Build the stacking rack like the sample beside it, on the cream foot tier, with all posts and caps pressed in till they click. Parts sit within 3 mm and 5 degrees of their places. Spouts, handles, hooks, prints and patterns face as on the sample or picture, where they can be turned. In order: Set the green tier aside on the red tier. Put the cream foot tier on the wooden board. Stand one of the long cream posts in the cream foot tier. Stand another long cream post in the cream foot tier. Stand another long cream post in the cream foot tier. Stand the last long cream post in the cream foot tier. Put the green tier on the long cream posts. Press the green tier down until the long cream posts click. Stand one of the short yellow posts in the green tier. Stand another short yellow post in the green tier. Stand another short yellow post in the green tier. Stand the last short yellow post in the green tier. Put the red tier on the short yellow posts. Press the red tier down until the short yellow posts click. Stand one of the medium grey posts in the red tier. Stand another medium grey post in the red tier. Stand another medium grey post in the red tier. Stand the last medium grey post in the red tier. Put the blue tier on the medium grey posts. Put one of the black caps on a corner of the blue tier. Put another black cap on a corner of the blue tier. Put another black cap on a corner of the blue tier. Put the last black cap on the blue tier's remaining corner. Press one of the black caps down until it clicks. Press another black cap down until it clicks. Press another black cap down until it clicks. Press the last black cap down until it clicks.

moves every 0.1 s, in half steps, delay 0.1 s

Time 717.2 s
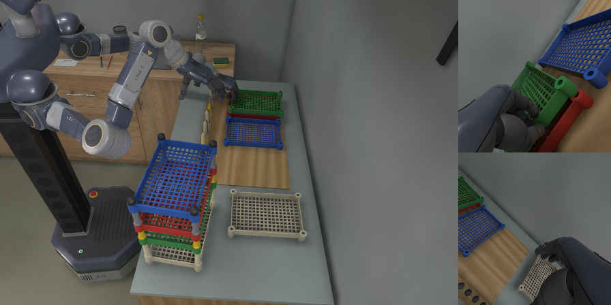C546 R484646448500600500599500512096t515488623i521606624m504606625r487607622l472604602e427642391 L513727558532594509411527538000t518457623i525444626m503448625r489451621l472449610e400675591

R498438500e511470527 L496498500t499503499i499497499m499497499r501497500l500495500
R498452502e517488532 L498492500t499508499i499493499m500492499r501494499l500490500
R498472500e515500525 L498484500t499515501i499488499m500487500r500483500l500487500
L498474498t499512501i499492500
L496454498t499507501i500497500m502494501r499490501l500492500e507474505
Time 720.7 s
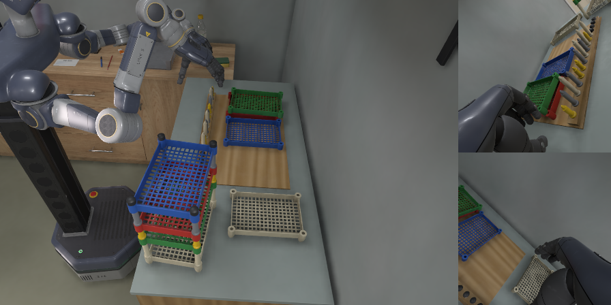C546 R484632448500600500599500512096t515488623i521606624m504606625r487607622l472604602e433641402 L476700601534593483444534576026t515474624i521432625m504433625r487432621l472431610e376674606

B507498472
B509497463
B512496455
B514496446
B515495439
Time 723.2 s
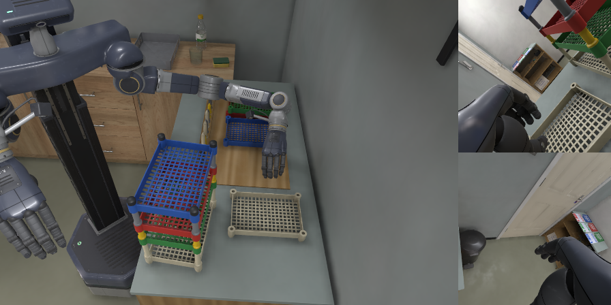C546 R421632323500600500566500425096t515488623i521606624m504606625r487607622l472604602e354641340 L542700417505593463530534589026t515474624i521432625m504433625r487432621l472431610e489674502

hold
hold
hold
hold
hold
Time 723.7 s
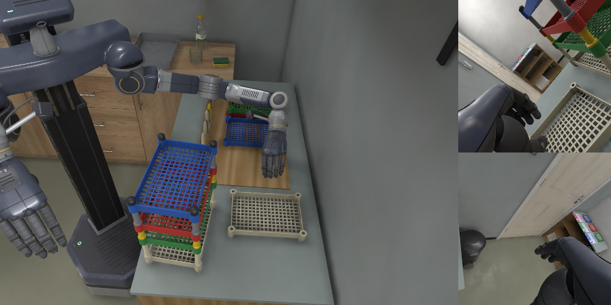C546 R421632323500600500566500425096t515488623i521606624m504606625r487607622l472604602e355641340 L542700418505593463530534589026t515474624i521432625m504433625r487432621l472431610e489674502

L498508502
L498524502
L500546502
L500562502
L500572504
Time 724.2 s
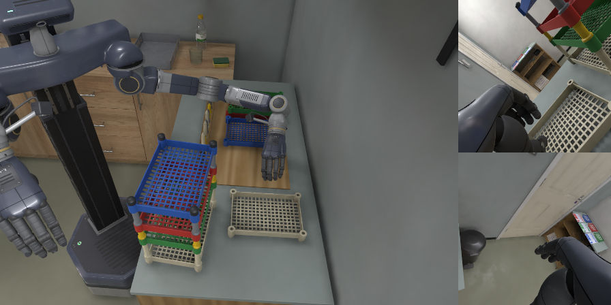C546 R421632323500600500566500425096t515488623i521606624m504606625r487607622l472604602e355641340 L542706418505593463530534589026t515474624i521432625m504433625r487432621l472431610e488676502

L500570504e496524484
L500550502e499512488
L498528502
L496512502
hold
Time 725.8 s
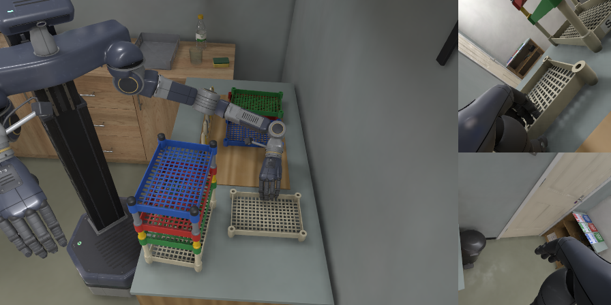C546 R421632323500600500566500425096t515488623i521606624m504606625r487607622l472604602e355641340 L543733419505593463531533589026t515474624i521432625m504433625r487432621l472431610e485686496

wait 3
Lt500496500i500505500m500505500r500505500l500506500
hold
Li500505500m500505500r500505500l500506500
Lt500497500i500505500m500505500r500505500l500506500
Lt500497500i500505500m500505500r500505500l500506500
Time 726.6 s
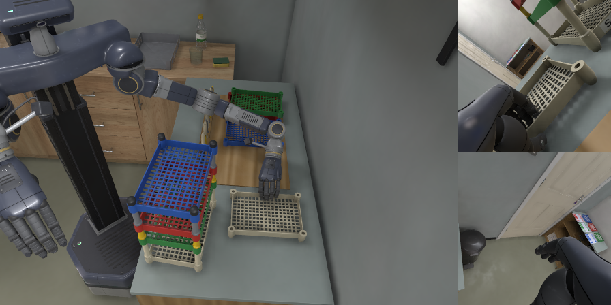C546 R421632323500600500566500425096t515488623i521606624m504606625r487607622l472604602e355641340 L543733418505593463531533589018t515470624i521437625m504438625r487437621l472437610e485686496

Lt500497500i500506500m500505500r500505500l500506500
Lt500497500i500506500m500505500r500505500l500506500
Lt500497500i500506500m500505500r500505500
Lt500496500i500502499m500505500r500505500
L498498502t500496500i500501499m500504500r500504500
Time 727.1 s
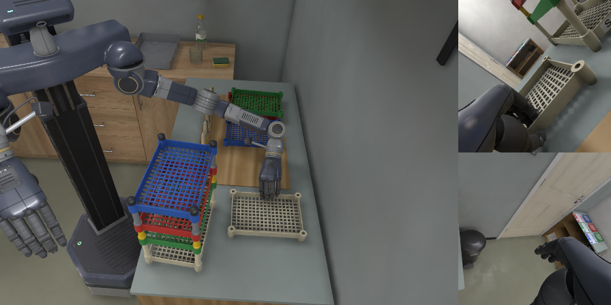C546 R421632323500600500566500425096t515488623i521606624m504606625r487607622l472604602e355641340 L543733418505593463531533589007t515467624i521444626m504445625r487444622l472445610e485686496

Lt500496500
Lt500496500
Lt502482493i499511496m501506497r500504500l500504500
Lt505464479i498522489m501512493
Lt508453465i497530483m501516490
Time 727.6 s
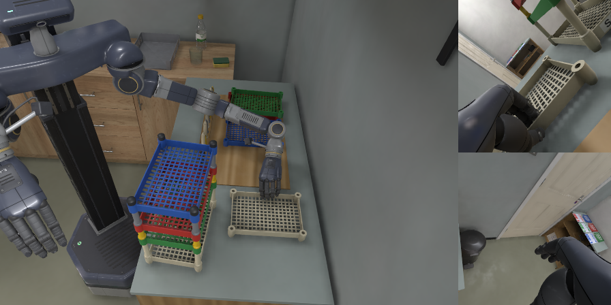C546 R421632323500600500566500425096t515488623i521606624m504606625r487607622l472604602e355641340 L543733419505593463531533589000t516461624i521445625m504449626r487450622l472447610e485686496

Lt507455467m502516490r502509496
Li497531482m503517490r502510495
Lt506457469
hold
Li497532481r502506497
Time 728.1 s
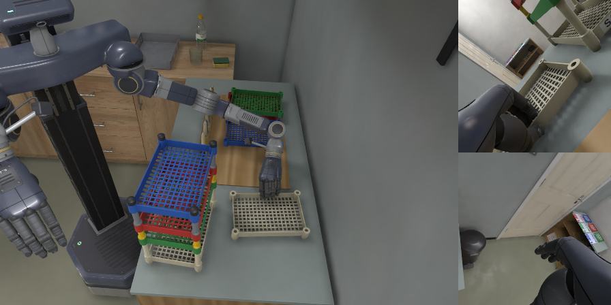C546 R421632323500600500566500425096t515488623i521606624m504606625r487607622l472604602e355641340 L543733419505593464531533589000t518458622i521445625m504450625r487454621l472450610e485686496

hold
hold
hold
L498494500
hold
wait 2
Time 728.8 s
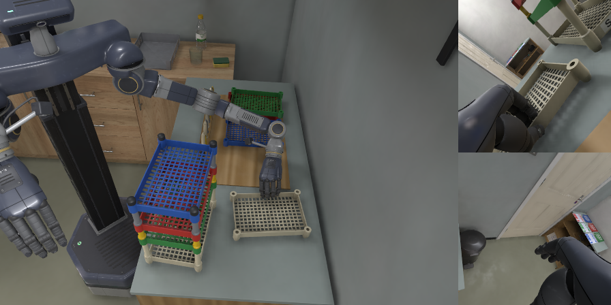C546 R421632323500600500566500425096t515488623i521606624m504606625r487607622l472604602e355641340 L543733419505593464531533589000t518458622i521445625m504451625r488455621l472450610e485686496

L496488500t504457469
L496474500
L496450500500504500500
L498432502500506500500e514466503
L498424500498508500500e514460503
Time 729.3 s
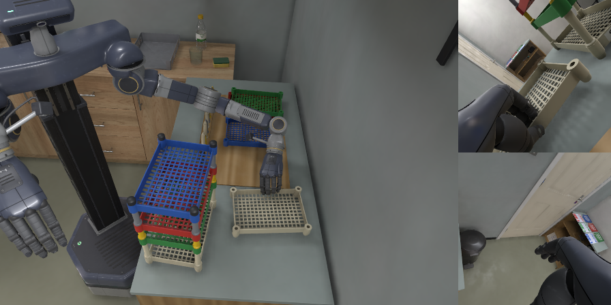C546 R421632323500600500566500425096t515488623i521606624m504606625r487607622l472604602e355641340 L543727419504593464532533589000t517458622i521445625m504451625r488455621l472450610e486684497

L498428500498508500500
L498446500
L498466500500502500500
L496484500500502500500t503457470
hold
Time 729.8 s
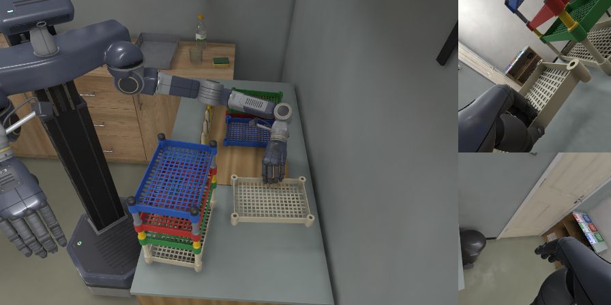C546 R421632323500600500566500425096t515488623i521606624m504606625r487607622l472604602e355641340 L543711418502593464536533587000t517458622i521445625m504451625r488455621l472450610e489677497

hold
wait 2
L498498502498500500500
hold
L496498500
hold
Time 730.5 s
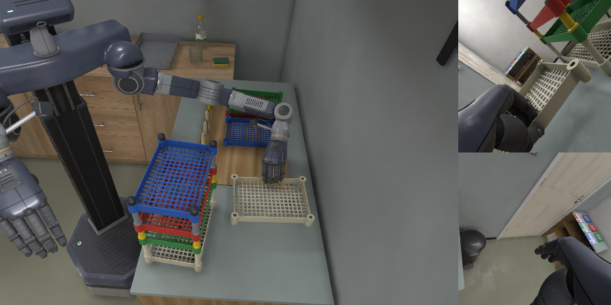C546 R421632323500600500566500425096t515488623i521606624m504606625r487607622l472604602e355641340 L543711419502593463537534587000t517458623i521445625m504451625r488455621l472450610e489676497

Lt502457470i497533480
hold
L497498508
L498498520
L499500544
L499502570500502500500
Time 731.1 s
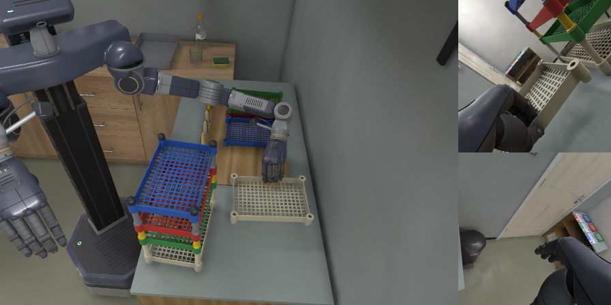C546 R421632323500600500566500425096t515488623i521606624m504606625r487607622l472604602e355641340 L543712420502593463537533587000t517458623i521445625m504451625r488454621l472450610e489677498

L499504591e488498543
L501504602498504500500
L501504606t501458470m502517489
L499504607500502500500
L491504606500502500500
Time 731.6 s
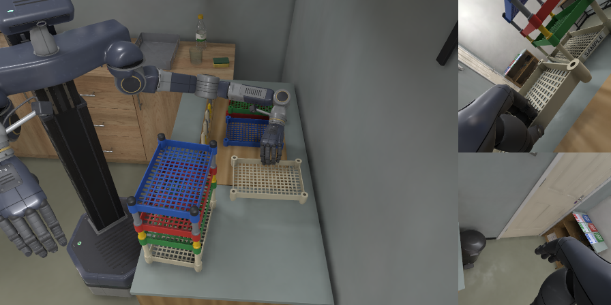C546 R421632324500600500566500425096t515488623i521606624m504606625r487607622l472604602e355641340 L544713445502593463538534586000t517458622i521445625m504451625r488454621l472450610e485677510

L479504603500504500500e477498547
L466510594e469506551
L456518581500502500500e461518550
L462526556500502500500
L479526526
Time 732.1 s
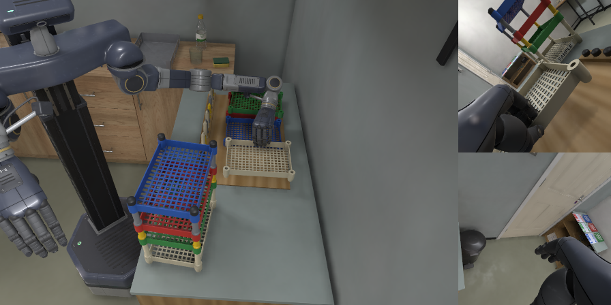C546 R421632324500600500566500425096t515488623i521606624m504606625r487607622l472604602e355641340 L537717472501593463540534585000t517458622i521445625m504451625r488454621l472450610e476680524

L491520507t501458471
hold
hold
hold
hold
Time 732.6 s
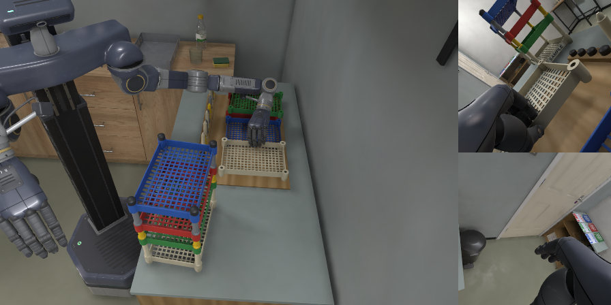C546 R421632323500600500566500425096t515488623i521606624m504606625r487607622l472604602e355641340 L535721475501593463541533585000t517458623i521445625m504451625r488454621l472450610e474682525

hold
L496506500502500500500
L496516500504500500500
L496524498506500499500t500458472
L498528498508498501500
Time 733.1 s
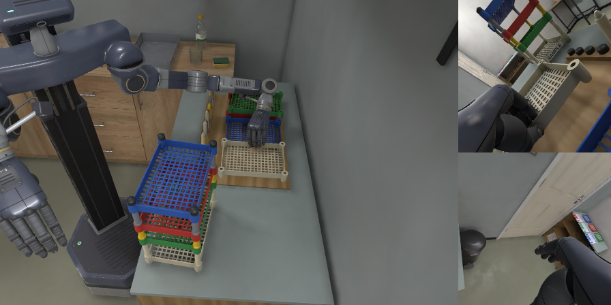C546 R421632323500600500566500425096t515488623i521606624m504606625r487607622l472604602e355641340 L534723475501594465541532586000t517458623i521445625m504451625r488454621l472450610e474683525

L498528500508498499500
L496524500506500499500
L496518500
L498512498502500500500
hold
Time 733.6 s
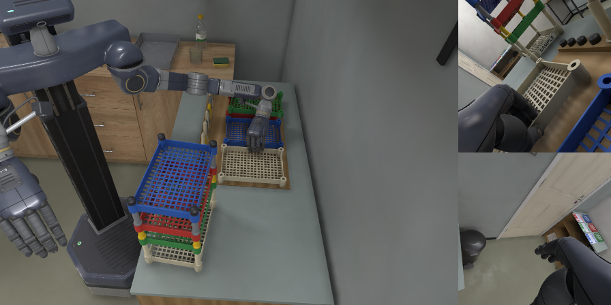C546 R421632323500600500566500425096t515488623i521606624m504606625r487607622l472604602e355641340 L534731475500596471540527588000t516458623i521445625m504451625r488455621l472450610e474684524

hold
hold
L496500500t498476489i499518492m501509495r501503499
Lt500501500i500501500m500501500r500501500
Lt501501500i502498500m500499500r500499500l500498500
Lt501502500i503497500m501497500r500497500l500497500
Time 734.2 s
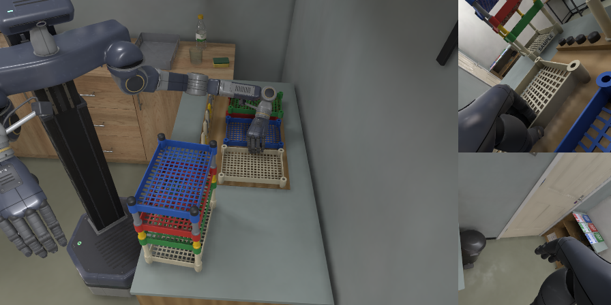C546 R421632323500600500566500425096t515488623i521606624m504606625r487607622l472604602e355641340 L534732475501596471540526588000t516460623i517445625m503450625r488454622l472450610e474685524

Lt500503500i501496500m500496500r499495500l500495500
Lt499508500i501493500m500487500r500488501l500488500
L498498500t498510501i501491500r500486500l500486500
Lt499507501i500495500m501491500r501488500l500490500
Lt499503501i500499500r500492500l501494500
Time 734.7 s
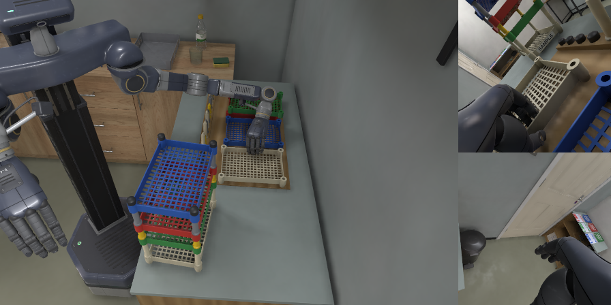C546 R421632323500600500566500425096t515488623i521606624m504606625r487607622l472604602e355641340 L534732475501596471540526588015t516468624i521437625m503439625r487443622l472439610e474685524

hold
hold
hold
L498494500
L498490500
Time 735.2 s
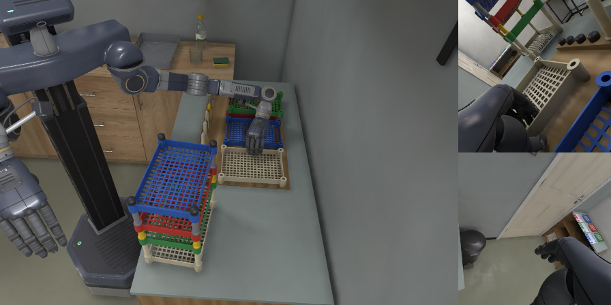C546 R421632323500600500566500425096t515488623i521606624m504606625r487607622l472604602e355641340 L534732475501596471540526588020t515471625i521436625m504436625r487435622l473433610e474685524

L496484500
L496478500e501486508
L498462500
L498440500
L492430497
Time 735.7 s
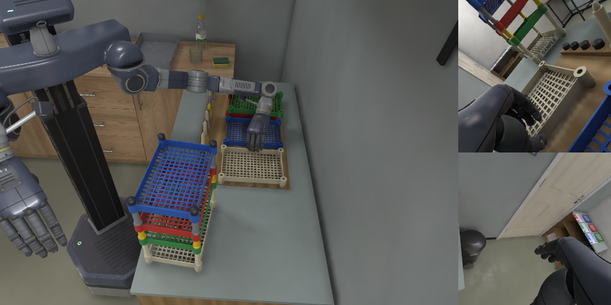C546 R421632323500600500566500425096t515488623i521606624m504606625r487607622l472604602e355641340 L534725475501596471540526588020t515471625i521436625m504436625r487435622l473433610e474682525

L481440492
L479456488502496500500
L478474486508490501500
L472484481512484503500e480500522
L457484470516480502500e473500529
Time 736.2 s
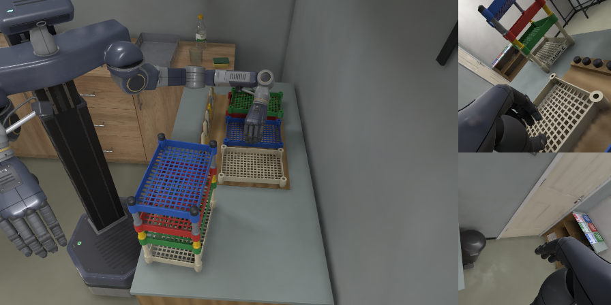C546 R421632323500600500566500425096t515488623i521606624m504606625r487607622l472604602e355641340 L530713472502597476535522591020t515471625i521436625m504436625r487435622l473433610e471680530

L444482462518478502500e471500529
L435480456519476504500e476496525
L437480456519476504500e484490520
L444480460519478504500
L455484469514482503500
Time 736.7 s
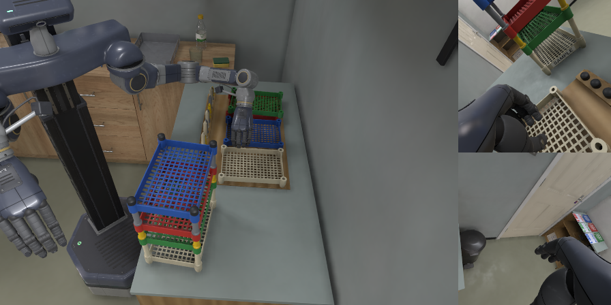C546 R421632323500600500566500425096t515488623i521606624m504606625r487607622l472604602e355641340 L515708462502600494514506599020t515471625i521436625m504436625r487435622l473433610e464679537

L468490481508488501500
L481494490504492502500
hold
hold
hold
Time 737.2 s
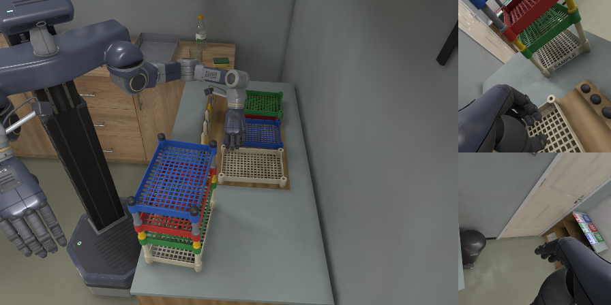C546 R421632323500600500566500425096t515488623i521606624m504606625r487607622l472604602e355641340 L509706458501600501506499600020t515471625i521436625m504436625r487435622l473433610e464676538

R498496500 L498494500
R498484500e502484500 L498484500e502482500
R496468500e500468500 L498468500e502466500
R496454502e502458500 L498454502e502458498
R496448502e504452502 L496448500e504454498
R496452500e502454502 L496452500e504454498
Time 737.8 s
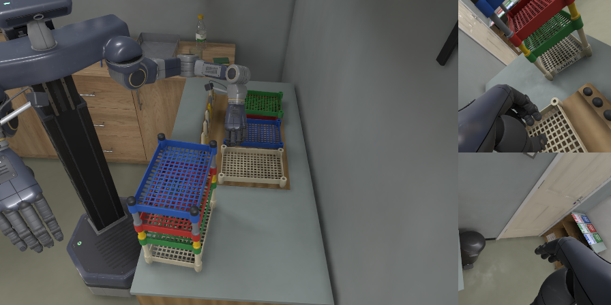C546 R421626323500600500566500425096t515488623i521606624m504606625r487607622l472604602e355635340 L510700458501600500506500600020t515471625i521436625m504436625r487435622l473433610e464670538

R496458500e500460500 L498456500e502458498
R498458500e500458500 L498456500e502458498
R498458500e500458500 L498456500e502456498
R496460500e500462500 L496460500e500458500
R496470500e498470498 L496472502e498464498
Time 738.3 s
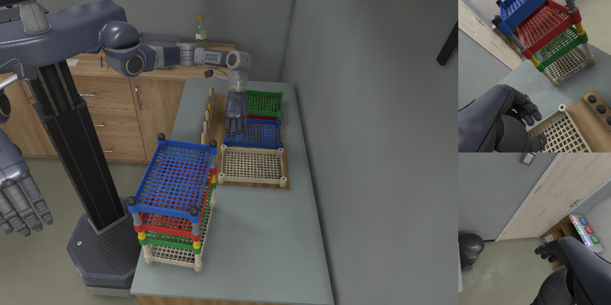C546 R421614323500600500566500425096t515488623i521606624m504606625r487607622l472604602e355622340 L510688458501600500506500600020t515471625i521436625m504436625r487435622l473433610e465658538

L498486502
R496498500 L498496500
hold
hold
hold
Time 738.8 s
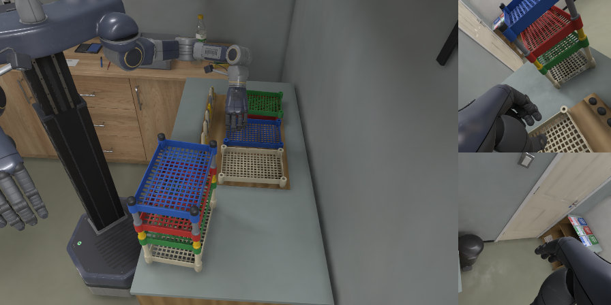C546 R421610323500600500566500425096t515488623i521606624m504606625r487607622l472604602e355618340 L509684458500600500506500600020t515471625i521436625m504436625r487435622l473433610e464653538

hold
B502497507
B505492519
B509485533
B513479545
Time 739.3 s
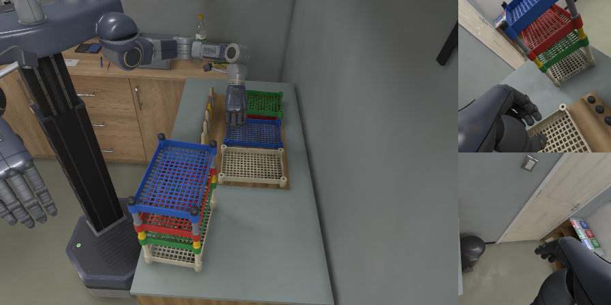C546 R426609324500600500569500428096t515488623i521606624m504606625r487607622l472604602e357618338 L509684462500600500502500600020t515471625i521436625m504436625r487435622l473433610e462653539

B517475556
B519472564
B521470570
B521469572
B521470571
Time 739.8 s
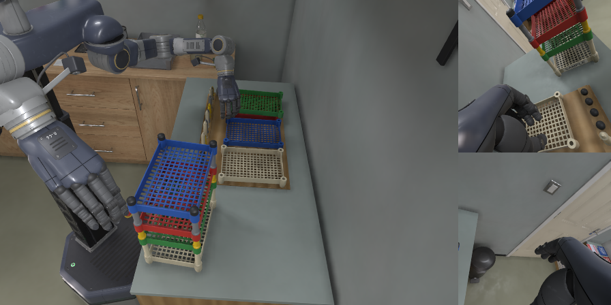C546 R453609323500600500584500446096t515488623i521606624m504606625r487607622l472604602e382618322 L502684476500600501478500598020t515471625i521436625m504436625r487435622l473433610e439653541

B520471567
B518474560
B514478550
B511483539
B507489526
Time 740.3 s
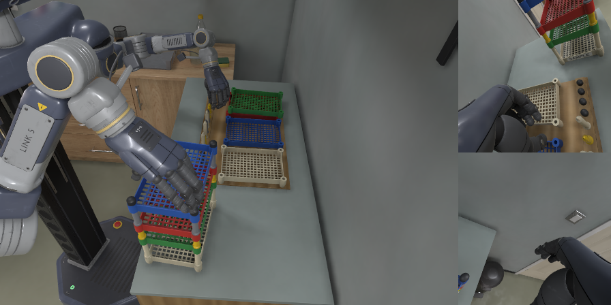C546 R478610328500600500594501465096t515488623i521606624m504606625r487607622l472604602e412618312 L493684489500600501458499591020t515471625i521436625m504436625r487435622l473433610e415653539

B503495512
hold
hold
hold
hold
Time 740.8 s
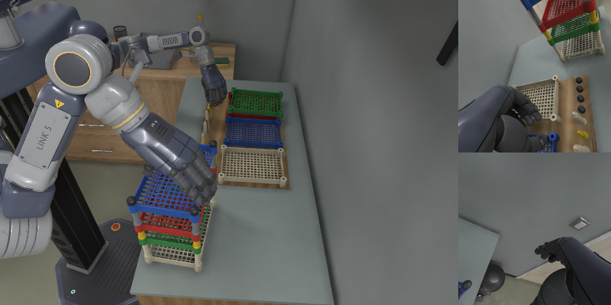C546 R483609331500600500595500470096t515488623i521606624m504606625r487607622l472604602e418618311 L490684492500600500454500589020t515471625i521436625m504436625r487435622l473433610e410653537

hold
hold
hold
hold
Li500499500
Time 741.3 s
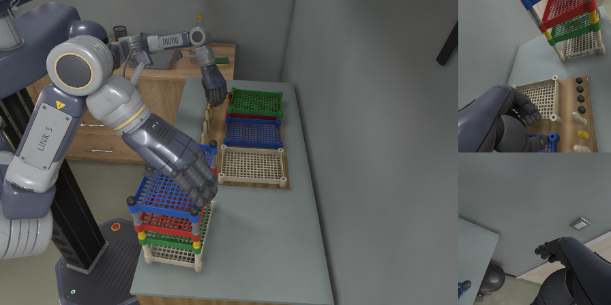C546 R483609331500600500595500470096t515488623i521606624m504606625r487607622l472604602e418618311 L490684492500600501454500589020t515471625i521436625m504436625r487435622l473433610e410653537

Lt500507501i500490502m500495501r500503498l500501499
Lt500521502i501476503m500483503r501516488l502509496
Lt500534500i502466500m501469502r503526467l505522483
Lt500533497i502471497m502466499r503520455l506527465
Lt500522496i502483496m502475497r501507460l504518459
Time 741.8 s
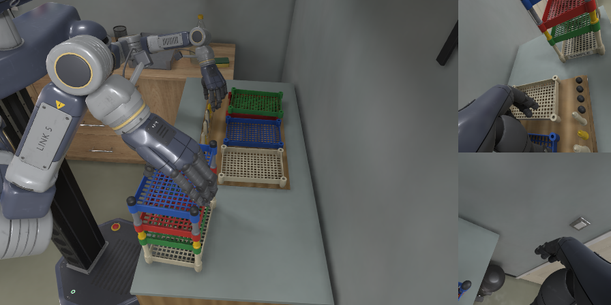C546 R483609331500600500595500470096t515488623i521606624m504606625r487607622l472604602e418618311 L490684492500600501454500589073t515497626i523406628m504412628r489458598l477451598e410653537

Li501493498r500499479l501505472
Lr500500495l500499486
Lr500500498
Ll500499497
hold
Lr500499499l500500499
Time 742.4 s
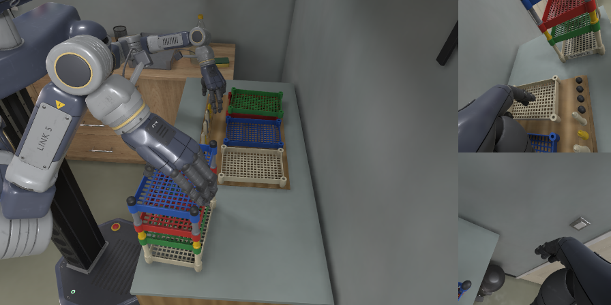C546 R483609331500600500595500470096t515488623i521606624m504606625r487607622l472604602e418618311 L490684492500600501454500589096t515512623i524395624m506394625r490461568l479461561e410653537

L498500498t500490502i500504501m500504500
L493508493500496500500t500483502i500512501m500512500
L488522485500492500500t500484501i500513501m500512500
L481542476500486500500t500489500i500511500m500512500
L476560464500480500500t500490500i500510500m500512500
L474564459500478500500t500486500i500510500m500512500e464540486
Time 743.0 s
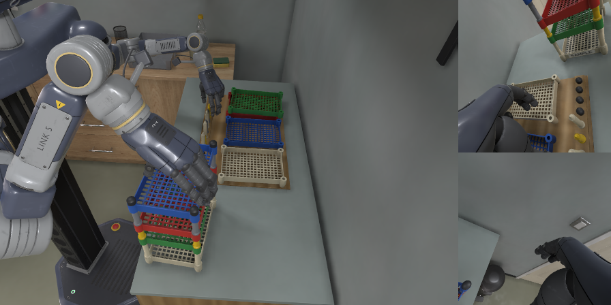C546 R483609331500600500595500470096t515488623i521606624m504606625r487607622l472604602e418618311 L488689489500600500448500586072t515495625i524409626m506407625r490460566l479461559e407657536

L474560460500478498500t500486500i500510500m500512500e464534486
L481546470500482498500t500490500i500511500m500512500
L488530481500488500500t500498500i500511500m500511500
L491524489500494500500t500498500i500506500m500505500
L493522493t500500499m501500500
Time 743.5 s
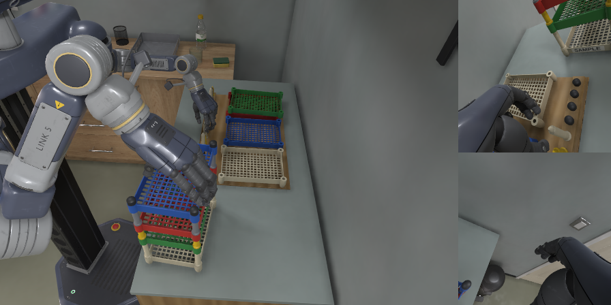C546 R483609331500600500595500470096t515488623i521606624m504606625r487607622l472604602e418618311 L483704480500600500434500575038t515479625i524426626m506426625r490460566l479461559e399666532

L496514496t501485497i499507498m500506498r500500498l500500499
Lt500498500i500502500m500502500r500501500l501500500
Lt501489498i499507499m500506499r500500499l500500499
Lt500505501i500498501m500499501r500500501l500500501
Lt500505501
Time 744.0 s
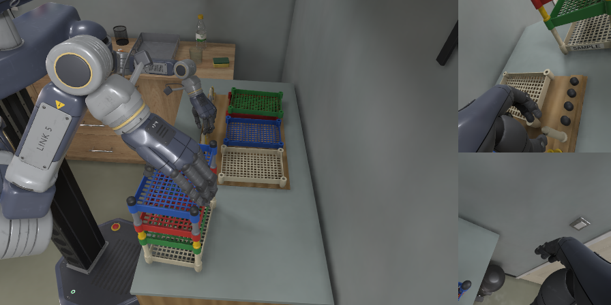C546 R483609331500600500595500470096t515488623i521606624m504606625r487607622l472604602e418618311 L483707479500600500433500575026t515472624i523432625m506431625r490460566l479461559e398668531

Li501496500
hold
L498500502
hold
hold
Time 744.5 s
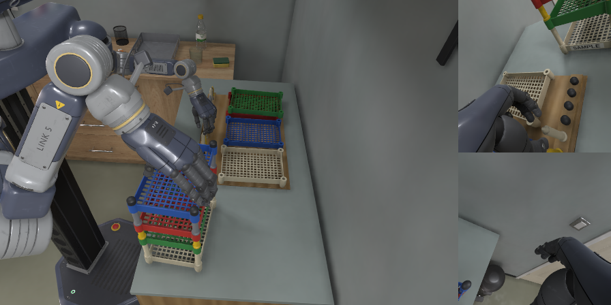C546 R483609331500600500595500470096t515488623i521606624m504606625r487607622l472604602e418618311 L483707479500600500433500575032t515477625i524430625m506430625r490460566l478461560e398668531

hold
L498508498t500494500i500504500m500505500
L498520498
L498528498t500494500i500504500m500505500
L500532498t500495500i500504500m500505500
L498530500t500496500i500504500m500505500
